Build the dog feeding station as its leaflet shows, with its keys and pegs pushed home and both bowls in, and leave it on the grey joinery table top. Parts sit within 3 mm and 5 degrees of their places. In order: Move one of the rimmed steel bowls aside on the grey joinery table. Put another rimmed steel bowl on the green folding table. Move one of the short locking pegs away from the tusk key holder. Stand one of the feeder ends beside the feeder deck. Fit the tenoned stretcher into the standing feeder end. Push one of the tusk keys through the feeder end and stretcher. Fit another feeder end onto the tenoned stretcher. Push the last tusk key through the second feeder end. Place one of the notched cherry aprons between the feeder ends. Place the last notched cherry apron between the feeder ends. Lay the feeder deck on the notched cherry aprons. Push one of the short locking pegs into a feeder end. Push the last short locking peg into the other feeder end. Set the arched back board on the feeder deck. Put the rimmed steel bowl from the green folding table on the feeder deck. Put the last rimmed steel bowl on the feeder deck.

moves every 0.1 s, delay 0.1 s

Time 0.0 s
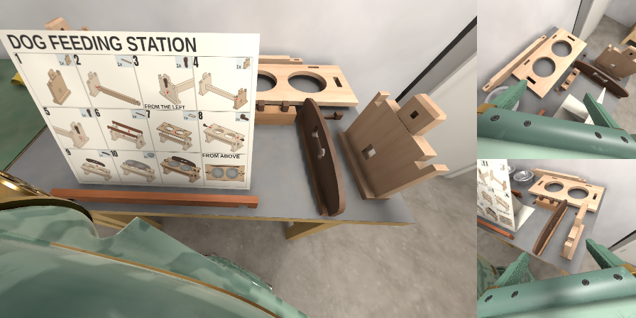C558 R581541270468566568584486553110e631553190 L490517348556576533543508410110e401482287

hold
R500498499 L500497499
R499493499e499488492 L499493498e500493497
R499487498e498477486 L499487498e500486496
R499481497501500500500e497472485 L499481497501500500500e501480495
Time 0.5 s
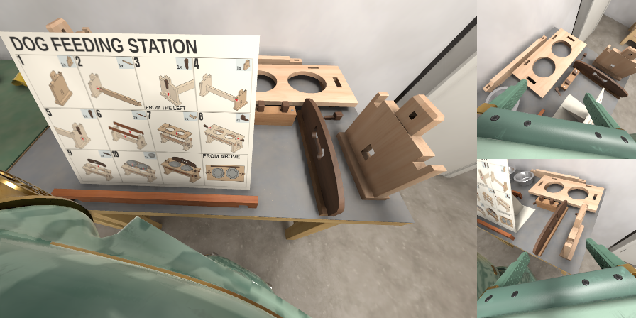C558 R581540270468566568584486552110e631552189 L490517348556576533543508410110e402483287

R499478499e497470488 L499477498e501478495
R499474500e498468493 L499474499e502476495
R500474499e498472496 L499475499e503476495
R500478499e497477496 L500478499500500499500e502477496
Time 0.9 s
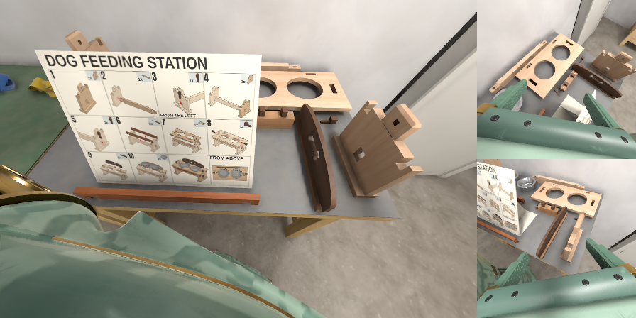C558 R583539274468565569584486552110e633548189 L492515352556576534543509410110e405482289

R500481500e497479496 L500480500e501478497
R500478500e497477498 L499478500e502477496
R499478499e498478498 L500479500e503478497
R499481499e497480497 L500481500e502479498
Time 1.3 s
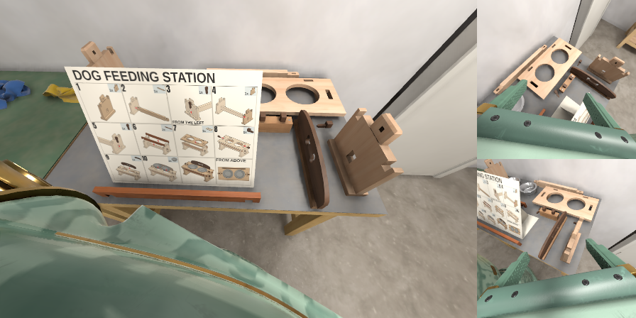C558 R585539278468565569584486553110e633547192 L494515357556575534543509410110e408481292

R500481500e497480497 L500481500e502478497
R500479500e497479498 L500479500e502477497
R500478500e497478499 L500479499e502477497
R500478500e498478499 L500478499e503477497
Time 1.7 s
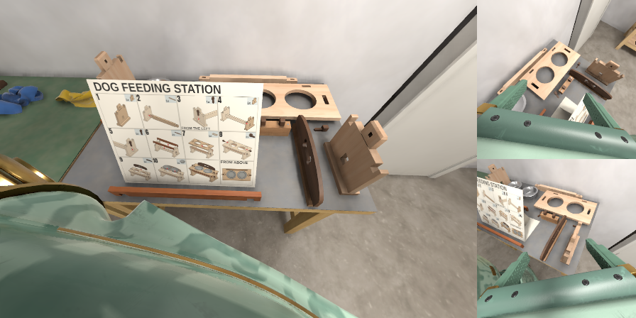C558 R587540283468565569584486552110e634548195 L496516361556575534543509410110e411481295

R500479500e498479499 L500479500e503479498
R500481500e498480499 L500481500e502480499
R500480500e498479498 L500480501e502479498
R500481500e498480498 L499481500e503479498
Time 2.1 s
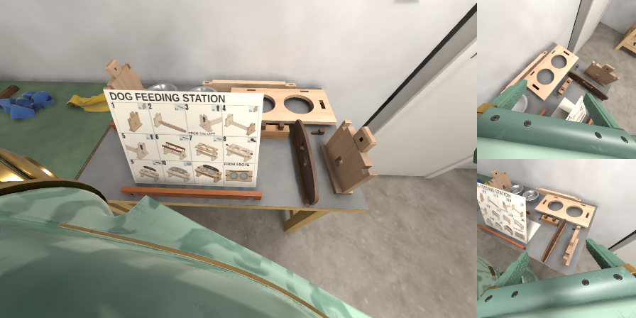C558 R589540286468565569584486552110e635548198 L498516365556575534543508410110e414481298

R500482500e498480499 L500482500e503480499
R500482500e498480499 L500482501e503480499
R500483500e498480497 L500484501500500500500e503481500
R500488500e498482495 L500489500e502482500
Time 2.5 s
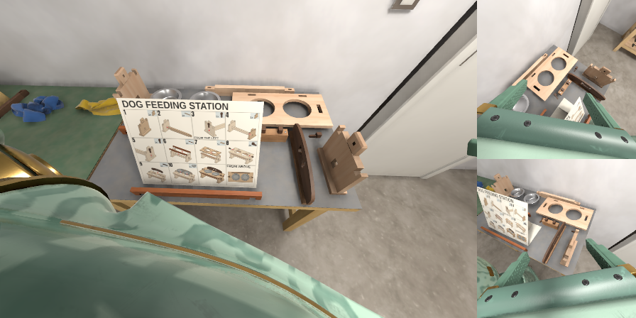C558 R590541290468565569584486552110e635548200 L499517368556575534543508410110e416480300

R500494500e499489497 L500495500e502489501
Re500496500 Le501497501
R500500501
R500499500500500500500 L500499500500500500500
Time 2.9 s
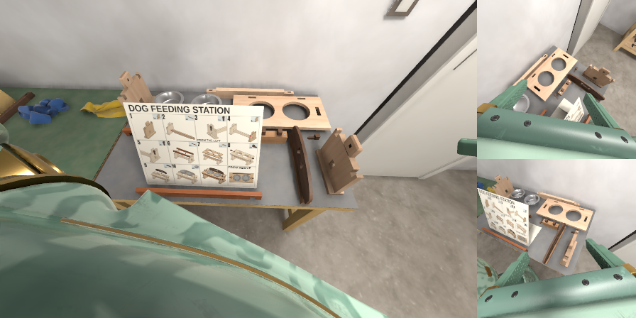C558 R591543291468566569584486552110e635547200 L500519370556576534543508410110e417480301

hold
hold
B500502500
L500499500 B500509501
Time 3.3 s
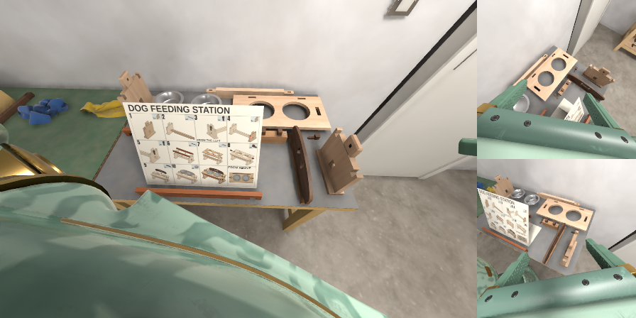C558 R591542291468565569584486553110e635547200 L500519370556576534543508410110e417480301

B501518502
B501527503
B501535504
R498499501 B501542505
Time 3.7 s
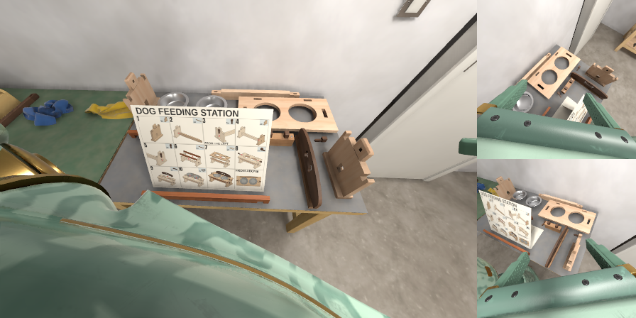C558 R591543291468565569584486553110e637547199 L500519370556576534543509410110e419480300

B501548506
B501552506
B501555506
B502556507
